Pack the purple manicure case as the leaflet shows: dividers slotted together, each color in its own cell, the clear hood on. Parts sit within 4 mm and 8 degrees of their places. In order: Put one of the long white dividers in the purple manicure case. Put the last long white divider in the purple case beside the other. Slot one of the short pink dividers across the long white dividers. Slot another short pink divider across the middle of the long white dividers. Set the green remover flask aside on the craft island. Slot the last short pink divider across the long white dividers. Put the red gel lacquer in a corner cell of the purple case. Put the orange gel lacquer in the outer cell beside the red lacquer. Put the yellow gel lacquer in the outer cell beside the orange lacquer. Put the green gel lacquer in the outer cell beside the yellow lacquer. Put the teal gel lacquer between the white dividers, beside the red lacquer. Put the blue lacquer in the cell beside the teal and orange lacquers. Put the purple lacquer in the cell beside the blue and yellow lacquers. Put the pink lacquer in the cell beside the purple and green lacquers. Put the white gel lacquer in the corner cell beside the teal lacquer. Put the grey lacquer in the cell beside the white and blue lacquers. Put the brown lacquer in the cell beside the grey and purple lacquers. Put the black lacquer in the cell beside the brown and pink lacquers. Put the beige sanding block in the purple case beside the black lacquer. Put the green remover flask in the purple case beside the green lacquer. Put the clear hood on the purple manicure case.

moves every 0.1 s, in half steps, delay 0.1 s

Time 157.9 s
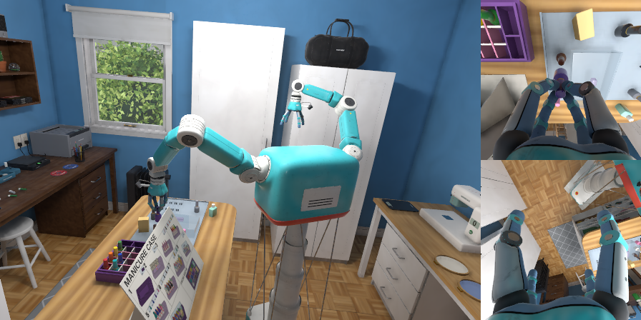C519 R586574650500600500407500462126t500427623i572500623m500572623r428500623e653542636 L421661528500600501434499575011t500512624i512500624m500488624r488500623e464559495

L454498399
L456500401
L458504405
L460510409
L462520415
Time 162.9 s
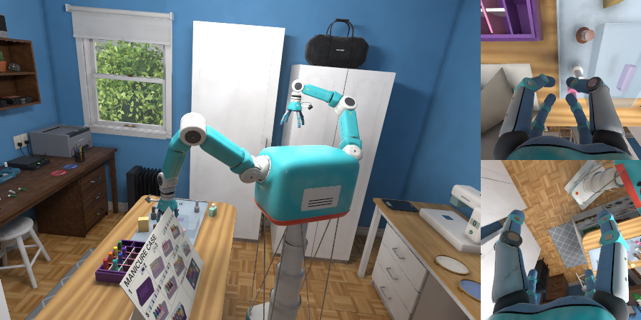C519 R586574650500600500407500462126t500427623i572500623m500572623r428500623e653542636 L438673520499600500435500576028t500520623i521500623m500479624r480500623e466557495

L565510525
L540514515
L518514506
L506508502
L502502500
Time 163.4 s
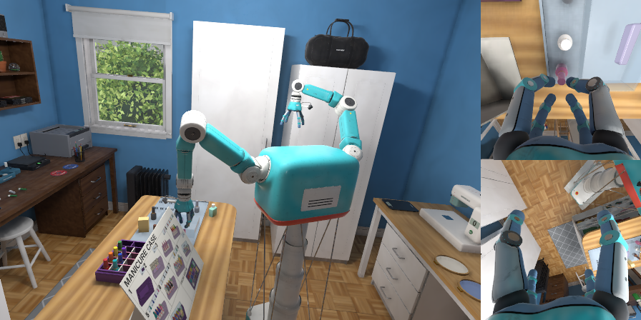C519 R586574650500600500407500462126t500427623i572500623m500572623r428500623e653542636 L453676525500600500434500575028t500520623i521500623m500479624r480500623e465556499

hold
hold
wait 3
L500498498
hold
hold
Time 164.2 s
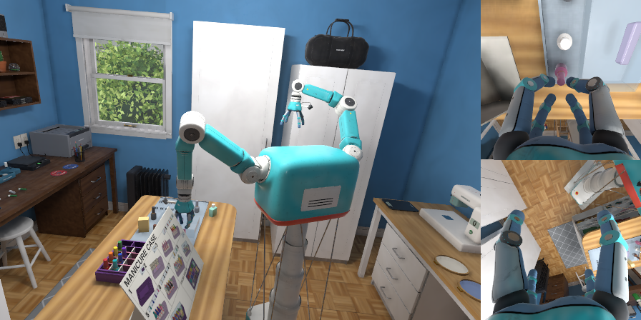C519 R586574650500600500407500462126t500427623i572500623m500572623r428500623e653542636 L453677526500600500434500575028t500520623i521500623m500479624r480500623e464556499

L500498498
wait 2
L500506500
L502514500
L502526500
L500534500
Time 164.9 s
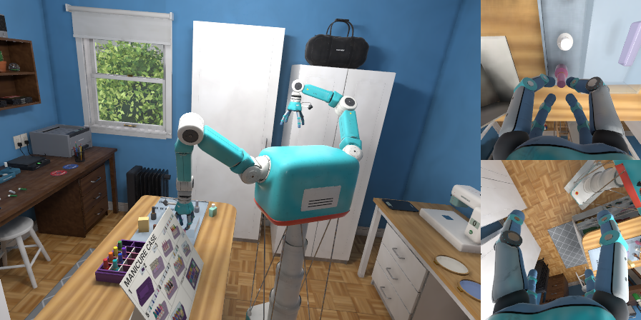C519 R586574650500600500407500462126t500427623i572500623m500572623r428500623e653542636 L453679525500600500434500575028t500520623i521500623m500479624r480500623e463558499

L500530500
L500518500
L500506500
hold
L500498498
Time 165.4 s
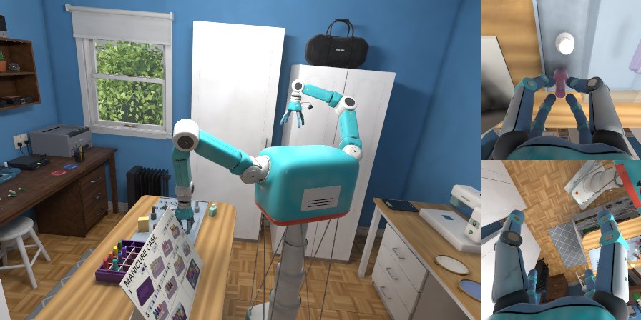C519 R586574650500600500407500462126t500427623i572500623m500572623r428500623e653542636 L453685526500600500434500575028t500520623i521500623m500479624r480500623e458564499

hold
Lt500496500i496500500m500505500r505500500
Li495500500m500506500r506500500
Lt500495500i495500500m500506499
Lt500495500i495500500m500506499r506500499
Lt500495500i495500500m500506500r506500500
Lt500495500i495500500m500505500r506500500
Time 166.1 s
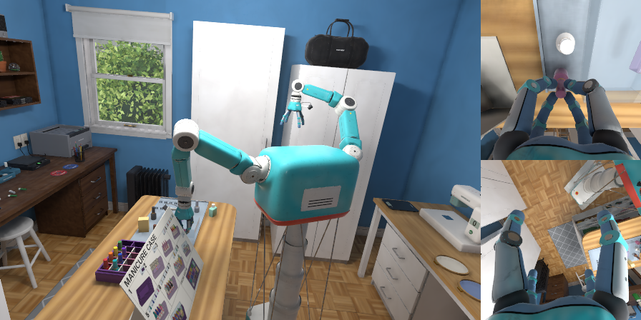C519 R586574650500600500407500462126t500427623i572500623m500572623r428500623e653542636 L453685526500600500434500575016t500515623i516500623m500485623r485500623e458564499

Lt500501500i494500500m500500499r500500499
Lt500497498i495500497m500506496r506500496
Lt500492495i489500493m500513493r512500493
Lt500491496i489500493r514500493
L500496500t500492496
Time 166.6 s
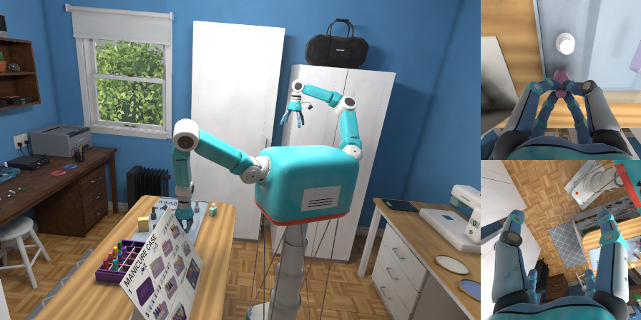C519 R586574650500600500407500462126t500427623i572500623m500572623r428500623e653542636 L453685526500600500434500575012t500513623i513500623m500488623r487500623e458564499

L500484500
L500470498
L496448496
L486428492
L466422485
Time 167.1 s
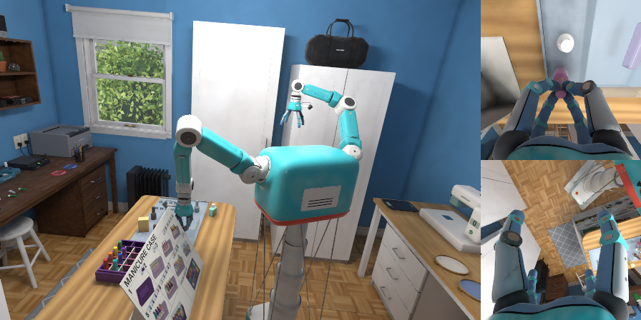C519 R586574650500600500407500462126t500427623i572500623m500572623r428500623e653542636 L453679525500600500434500575011t500512623i512500623m500488623r488500623e462558499

L445428475
L425450468
L411472460
L405488454
L405494450
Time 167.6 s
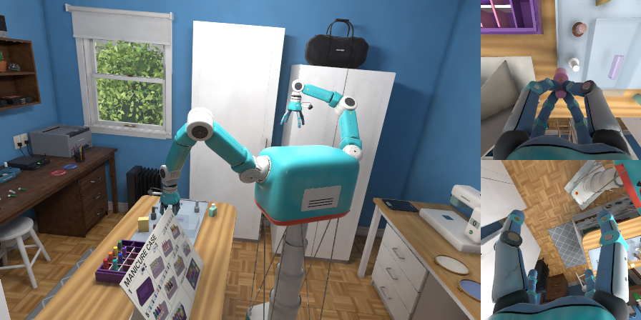C519 R586574650500600500407500462126t500427623i572500623m500572623r428500623e653542636 L436664518500600500434499575011t500512623i512500623m500488623r488500623e471552492

L409496440500500500500
L415498434
L419504432
L425510434
L439522445
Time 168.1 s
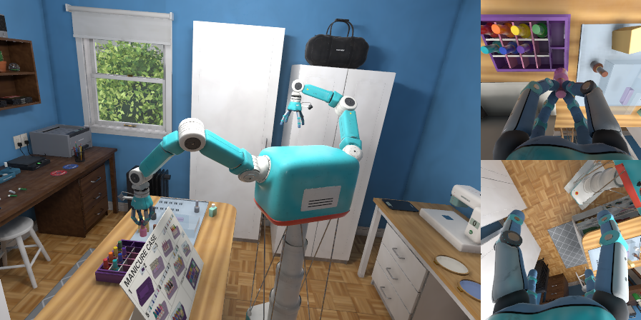C519 R586574650500600500407500462126t500427623i572500623m500572623r428500623e653542636 L411664502500600501434500575011t500512623i512500623m500488623r488500623e464562490

L457534461
L478532478
L492524490500500500500
L500512496
hold
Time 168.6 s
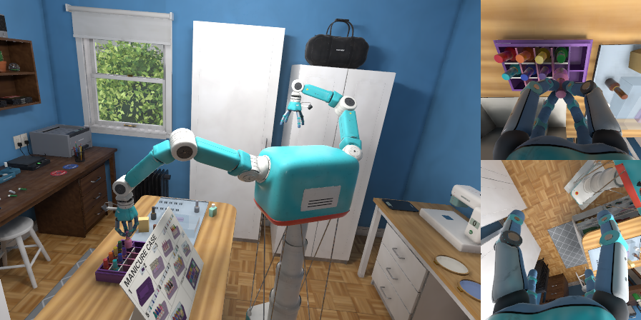C519 R586574650500600500407500462126t500427623i572500623m500572623r428500623e653542636 L401672493500600501434500575011t500512623i512500623m500488623r488500623e457572493

hold
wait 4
Lm499512494
L500498502m499512494
Lm499512494
L502498500m499511494
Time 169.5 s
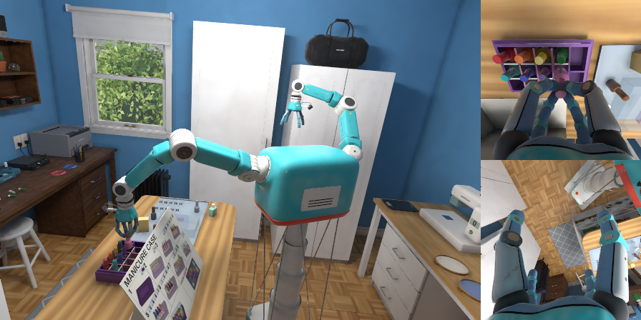C519 R586574650500600500407500462126t500427623i572500623m500572623r428500623e653542636 L401673494500600501434500575011t500512623i512500623m500488623r488500623e457572493

Lm499511495
Lm498511495
L500504500500500502500m498511495
L500514502m498512494
L502520500m498512494
L500522498m498512494
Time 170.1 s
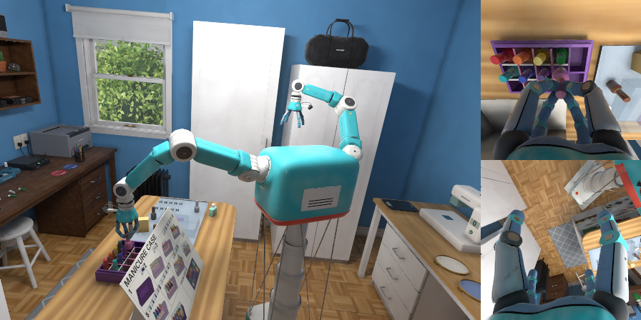C519 R586574650500600500407500462126t500427623i572500623m500572623r428500623e653542636 L401675494499600501434499575011t500512623i512500623m500488623r488500623e456573493

L500532498m498512494
L500540500m498512494
L500534500m498512494
L500522500m498512494
Lm498512494
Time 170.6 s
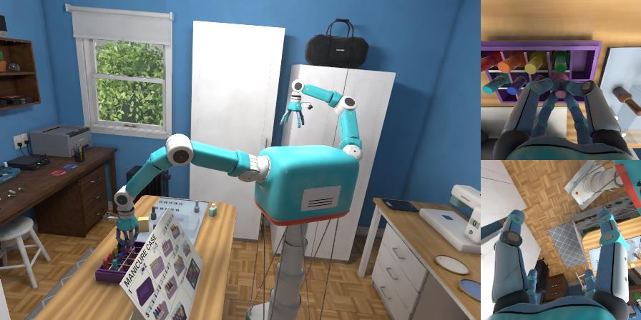C519 R586574650500600500407500462126t500427623i572500623m500572623r428500623e653542636 L401684494500600501434499575011t500512623i512500623m500488623r488500623e453578496

L502500498m498512494
Lm498511494
Lm498511494
Lt500494497i491500496m498509496r510500495
Lt500498499i497500499m499503499r503500499
L500498500t500501500i501500500m500499500r499500500
L500496500t500502500i502500500m500498500r498500500
L500494500t500503500i503500500m500497500r497500500
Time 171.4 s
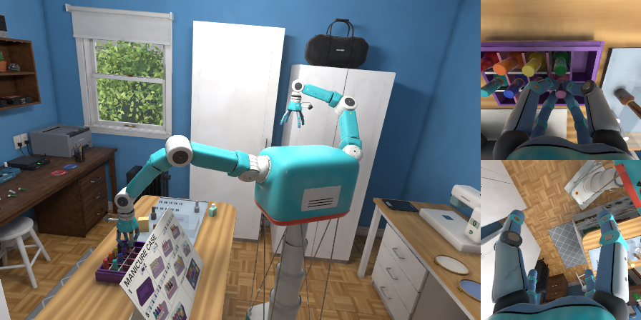C519 R586574650500600500407500462126t500427623i572500623m500572623r428500623e653542636 L401685494499600501434499575013t500513623i513500623m500487623r487500624e452579496

L500486498t500504500i504500500m500496500r496500500
L502474500t500505500i506500500m500494500r494500500
L508462506t500504500
L516456514t500503500
L533460531
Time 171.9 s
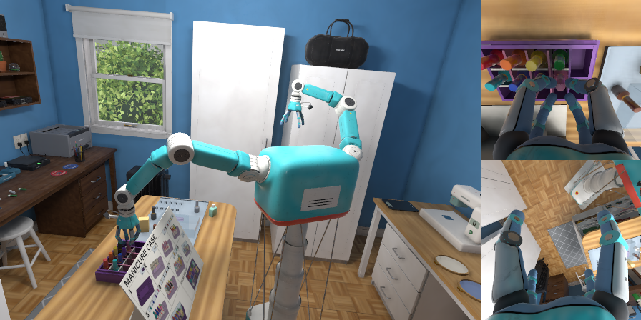C519 R586574650500600500407500462126t500427623i572500623m500572623r428500623e653542636 L402680495499600501434499575024t500519623i519500623m500481623r481500623e455575494

L553470549e530462479
L563482561
L567490567
L571496569
L571498569
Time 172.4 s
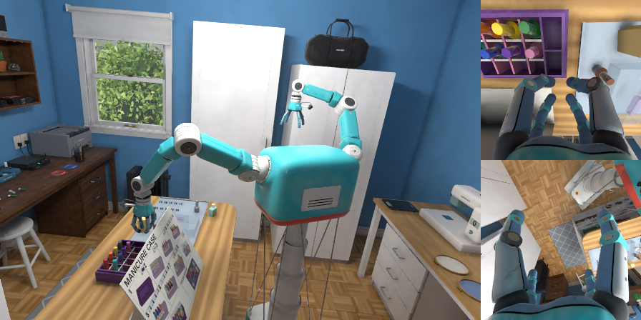C519 R586574650500600500407500462126t500427623i572500623m500572623r428500623e653542636 L416673508499600501434499575027t500521623i521500623m500480623r480500623e462565491

L569500567
L565502563
L555506553
L543510541
L527514523498500498500
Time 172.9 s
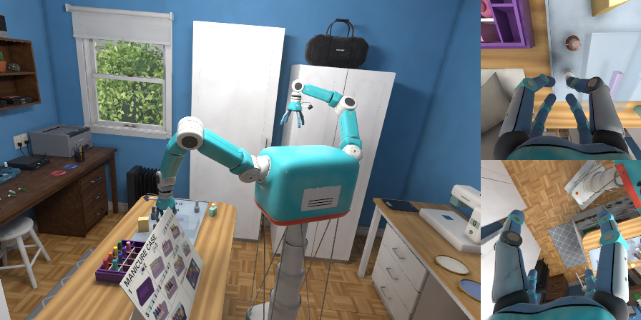C519 R586574650500600500407500462126t500427623i572500623m500572623r428500623e653542636 L434674525499600501434499575027t500521623i521500623m500480623r480500623e463561494

L512512510
L504506502500500500500
hold
L500498498
hold
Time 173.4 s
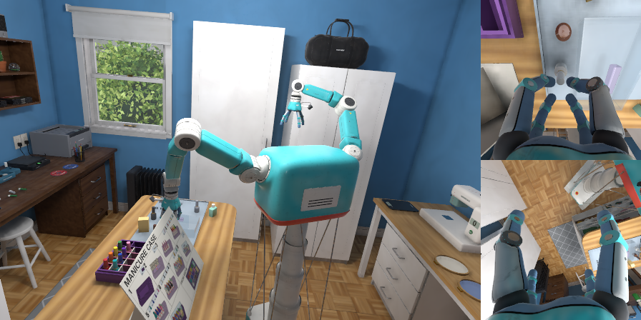C519 R586574650500600500407500462126t500427623i572500623m500572623r428500623e653542636 L438677529500600500434500575027t500521623i521500623m500480623r480500623e461563495

hold
L500506498
L500516498
L500528498
L502534500
L502528500
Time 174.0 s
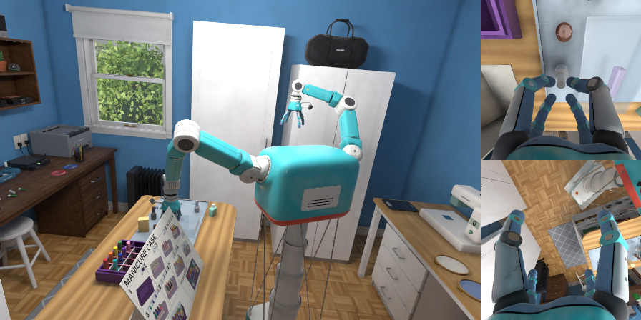C519 R586574650500600500407500462126t500427623i572500623m500572623r428500623e653542636 L437681528500600500434500575027t500521623i521500623m500480623r480500623e459565496

L500518500
hold
L500500498
hold
hold
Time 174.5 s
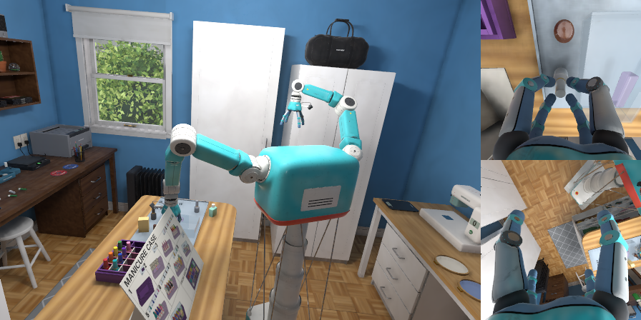C519 R586574650500600500407500462126t500427623i572500623m500572623r428500623e653542636 L438685529500600500434500575027t500521623i521500623m500480623r480500623e456569497

Lt500496500i496500500m500505500r505500500
Lt500495500i495500500r506500500
Lt500495500i495500500m500506500r506500500
Lt500495500i494500500m500506500r506500500
Lt500495500i494500500m500506500r506500500
Lt500495500i494500500m500506500r506500500
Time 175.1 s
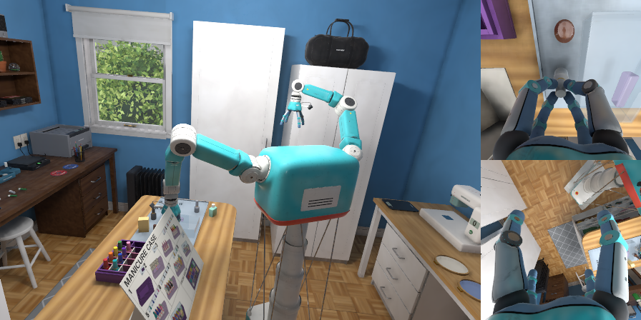C519 R586574650500600500407500462126t500427623i572500623m500572623r428500623e653542636 L438685528500600500434500575014t500514623i514500624m500487624r487500624e456569497

Lt500499499i497500498m500503498r503500498
Lt500495497i491500495m500509495r509500495
Lt500491494i485500491m500515490r515500490
Lt500488493i483500490m500518489r518500489
L500496500t500489494m500517490r517500490
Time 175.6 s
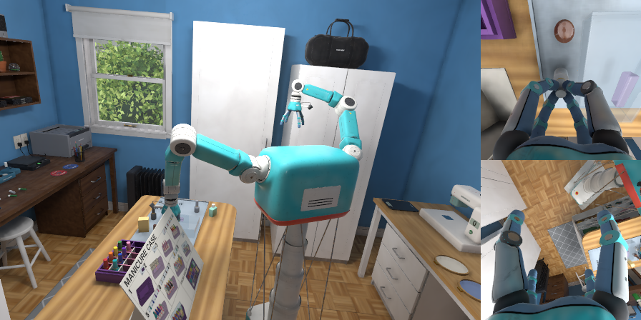C519 R586574650500600500407500462126t500427623i572500623m500572623r428500623e653542636 L438685528500600500434500575010t500512623i513500623m500488623r489500623e456569497

L500486500m500516491
L498472496
L492452486e526470483
L481440474
L463444455
